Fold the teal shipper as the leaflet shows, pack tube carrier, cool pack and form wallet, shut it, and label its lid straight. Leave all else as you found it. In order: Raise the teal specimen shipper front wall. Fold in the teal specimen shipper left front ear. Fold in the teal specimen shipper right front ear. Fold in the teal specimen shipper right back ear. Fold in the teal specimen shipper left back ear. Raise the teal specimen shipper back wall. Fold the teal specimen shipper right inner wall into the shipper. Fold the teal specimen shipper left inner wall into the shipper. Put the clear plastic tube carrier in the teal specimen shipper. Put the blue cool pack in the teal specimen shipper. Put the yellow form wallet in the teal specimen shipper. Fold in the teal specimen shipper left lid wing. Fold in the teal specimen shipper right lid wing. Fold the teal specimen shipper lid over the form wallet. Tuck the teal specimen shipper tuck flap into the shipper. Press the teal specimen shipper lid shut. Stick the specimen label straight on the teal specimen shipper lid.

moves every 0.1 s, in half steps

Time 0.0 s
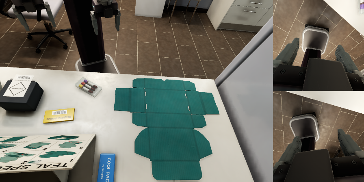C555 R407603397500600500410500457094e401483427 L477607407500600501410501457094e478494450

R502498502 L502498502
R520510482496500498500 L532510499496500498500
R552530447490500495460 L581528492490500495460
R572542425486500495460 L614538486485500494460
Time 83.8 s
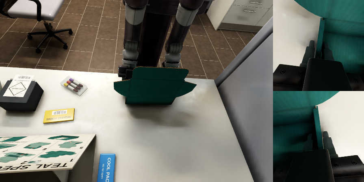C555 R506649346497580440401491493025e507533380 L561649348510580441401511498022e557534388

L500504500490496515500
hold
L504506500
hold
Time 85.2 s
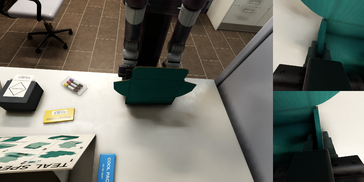C555 R506649346497580440401491493025e507533380 L560649348504580439400502496013e559534387

hold
hold
hold
hold
L502502500498500498508
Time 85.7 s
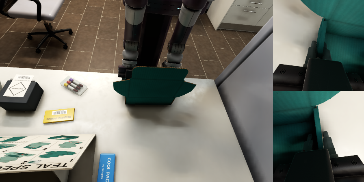C555 R506649346497580441401492493025e507533381 L560649348503580440400501496013e560533387

L502502500496500496500
hold
L502508498494500495500
L502516498494500495508
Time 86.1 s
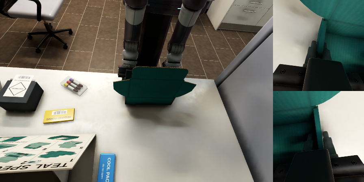C555 R506649346497580440401492493025e507533380 L560649348504580440400502497014e559534387

L502520498
L502526498
L502530498
L504532498494498497508
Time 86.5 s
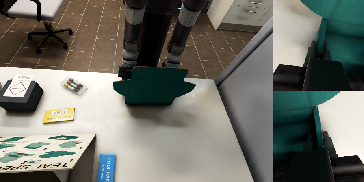C555 R506649346498580440401492493025e507533380 L560649348504580440400502497015e560534387

L504532498
hold
hold
hold
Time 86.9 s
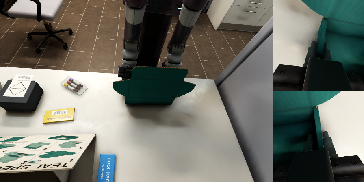C555 R506649346498580440401492493025e507533380 L560650348504581441400502497014e560534387

L504528496490500495510
hold
R500500498
R500476498496502500500 L504498496488498495500
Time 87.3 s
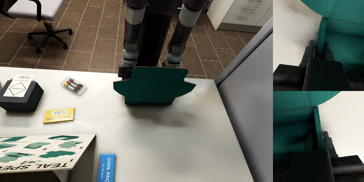C555 R506649346498580440401492493025e507533380 L559650348503581442400502498024e560534387

R500442496494504497504 L505458494489498491505
R497416506511506495500 L504416504505496494500
R493410525535506494515 L510394523530496501515
R461422530542490504500 L545414529532498503500
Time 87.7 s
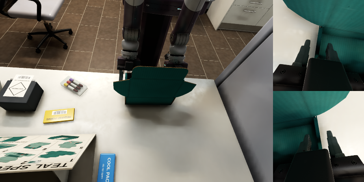C555 R505634347498586449400496496044e505515386 L560635349506586450400505497044e562516391

R415444523539470516508 L592450520
R396464515532462519500 L609474511506498501500
R400474512524462519500 L601482511508498501500
R412476513521466514500 L589486513510498501500
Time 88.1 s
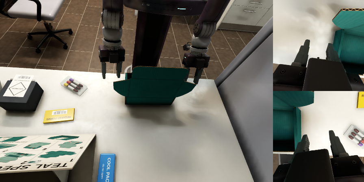C555 R488625351497595468405488473052e490503392 L577627352504590457400503497044e581506390

R445484510513480509500 L559490514508498499500
R475492505506492505500
R484496500502496502508 L510500503502500500500
R474498501506492503500 L520498504504500500500
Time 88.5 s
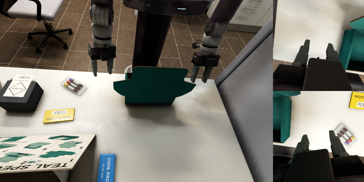C555 R478622352494597476410484459060e486502392 L587626354504592462400503496044e587504390

R465498504508488503500 L533494508508500501500
R463498506508484501500 L539492508510500501500
R461498506508482501500 L539492508510500503500
R461498506508482503500 L537494510510500503500
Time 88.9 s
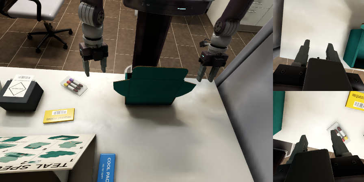C555 R470622353495598481416486448060e481502393 L595624355502595468400501497044e594502391

R461498508508484505508 L537494510510498501500
R439506510512474503500e458514494 L559490512526498501500e514498503
R404518512518458502508e468512495 L593484518550500501500e563500497
R384528514520450500500e424554500 L584484519548500503500
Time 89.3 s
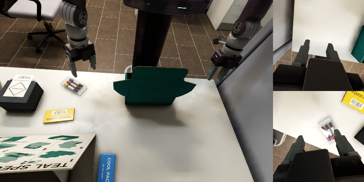C555 R455624355496599490430490430076e472506393 L608622358501599489400501497044e604500392

R380534516519448496508 L543492513524498501500
R410526513510462497500 L508496505506500499500
R459512508504484498500
hold
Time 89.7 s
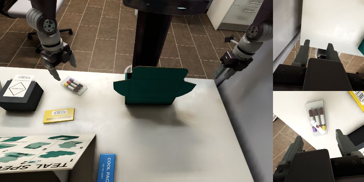C555 R436630357501600499451500413084e459516393 L613621359501600500400501496044e607501391

hold
hold
R502498502500500502500
hold
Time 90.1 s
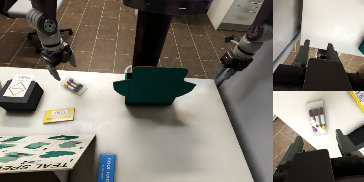C555 R437629357500600499451499413084e460516393 L613621359501600500400501496044e607501391

hold
hold
hold
R502496504 L504500502
hold
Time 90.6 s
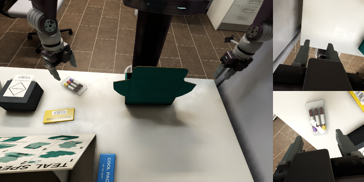C555 R437629357500600499451499413084e460516393 L613621359501600500400501496044e607501391

hold
hold
R509542493500502500500
R518584486500502500496
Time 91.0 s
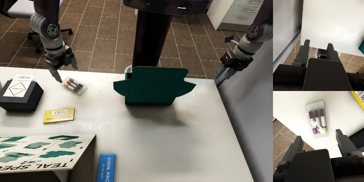C555 R438636356500600500450500413084e460519392 L614621359501600500400501496044e607501391

R515588488
R511572493498502500497
R506560499
R504550502
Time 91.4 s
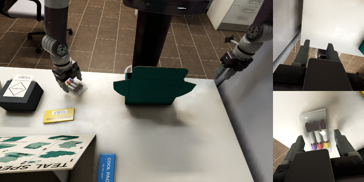C555 R440651355501600499450500414077e459533388 L613621359501600500400501496044e607501391

R502528502
R500508500
hold
R500500500500500502496
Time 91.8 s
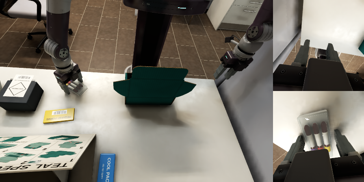C555 R440654355501600499450500414077e459537388 L614621359501600500400501496044e607501391

hold
hold
R500498500
R500498500498500500495
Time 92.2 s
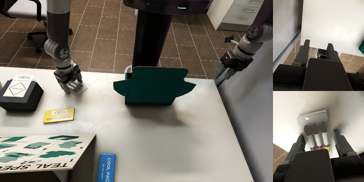C555 R440654354500600500450500414069e459537387 L613621359501600500400501496044e607501391

hold
R502500502500500500495
hold
R500498502498500500495
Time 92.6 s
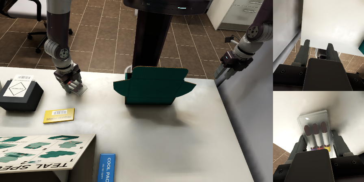C555 R440654354500600500450500414064e459537387 L614621359501600500400501496044e607501391

hold
R500500500500500500495
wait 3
R502500502500500500495
hold
hold
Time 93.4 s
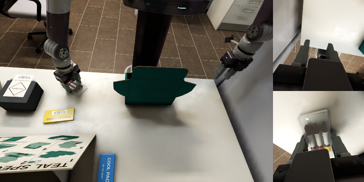C555 R440654354500600499450500414057e459537387 L613621359501600500400501496044e607501391

R502458502
R502418502
R502400502
R510406503500498500500
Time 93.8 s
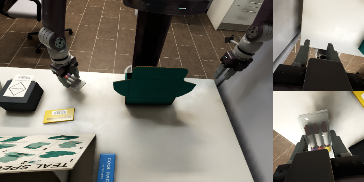C555 R440640354500600499450499414057e460525390 L613621359501600500400501496044e607501391

R552438503500490500500
R598474502500482500500
R620490503500480500500 L502500500
R622492503500480500500
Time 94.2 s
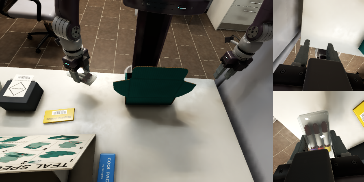C555 R458632355499600499459499409057e472514388 L613621359501600500400501496044e607501391

R622492503500480498500
R622492503500478498500
R622492503500478498500
R622492503500478498500
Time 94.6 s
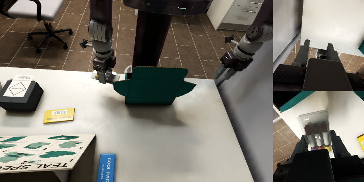C555 R481631355499600499473499404057e489510386 L614621359501600500400501496044e607501391

R622492503500478498500
R622492503500480498500
R620492503500480498500
R620492503500478498500
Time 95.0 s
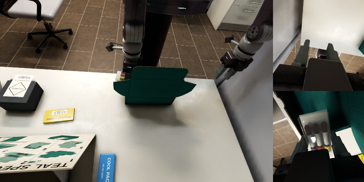C555 R507630355499600499488499401057e507508386 L614621359501600500400501496044e607501391

R623492501500478498500
R614492502500480498500
R570494503500488498500
R524496503
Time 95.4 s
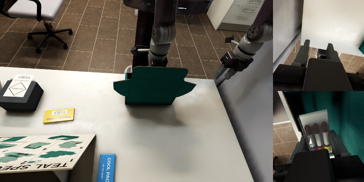C555 R533629356499600499503500400057e522509388 L614621359500600500400500496044e607501391

hold
hold
hold
hold
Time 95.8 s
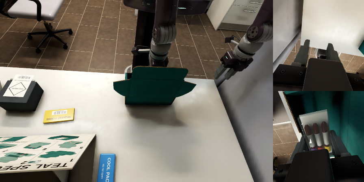C555 R533628356500600500504500400057e522509388 L614621359501600500400501496044e607501391

hold
R498498502
hold
hold
hold
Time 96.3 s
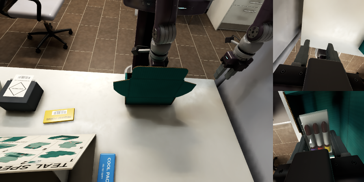C555 R533628356500600499504499400057e522509388 L614621359501600500400501496044e607501391

R498532484
R497566470
R497584476498498500500
R497586492
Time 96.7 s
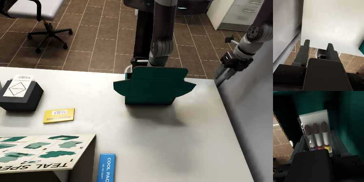C555 R533641351500600500504500400057e522521383 L614621359501600500400501496044e607501391

R498572502498500500500
R500550502
R500524502
R498506504500500500515
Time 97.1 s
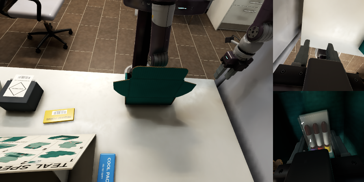C555 R533653351500600500504500400057e523532380 L614621359501600500400501496044e607501391

hold
hold
hold
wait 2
R500458502
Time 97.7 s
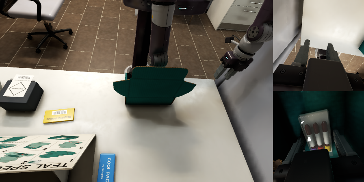C555 R533653351500600500504500400072e523532380 L614621359501600500400501496044e607501391

R500416504
R498400516
R493404527500504500500 L497498512502500500500
R468430535500530500500 L480496554518500500500
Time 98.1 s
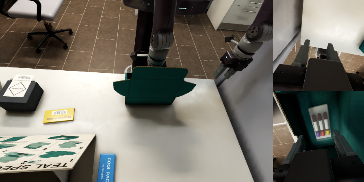C555 R531631355500600498500498400072e522514386 L613621361500600502400500496044e607501391

R440460540502556500500 L461492601534502500500
R425476542502568498500 L451490622540502500500
R421478540500570498500e451466505 L451490626542502500500e483496504
R424478532500570500500 L452490628544502503500
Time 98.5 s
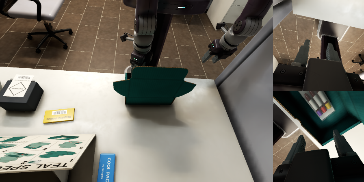C555 R515626363501600498451499413072e512504389 L603619387501595532400501498044e602499393

R425482522502572500500 L457490618542502502500
R424486512502572500500 L474494574528502501500
R425486502502570500500 L491496527
R425488490502570500500 L497498506
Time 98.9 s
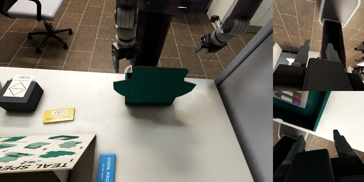C555 R501623364501600499417500444072e500500390 L599618400501589546400501499044e598500392

R426490480500570500500
R426490478500570500500
R432490479500566500500
R457494485500540502500
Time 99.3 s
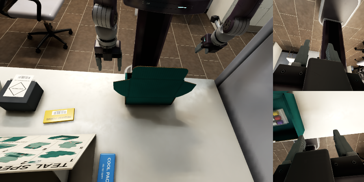C555 R486621359501600499400501494072e490501391 L599618400500588547400501499044e598500392

hold
hold
R502498502500500500500
hold
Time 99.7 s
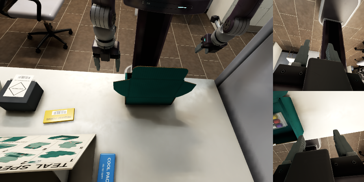C555 R484621359500600499400500500072e489501391 L599618400500588547400501499044e598500392

hold
hold
hold
R502496502
Re504502504 L500498502e502502502
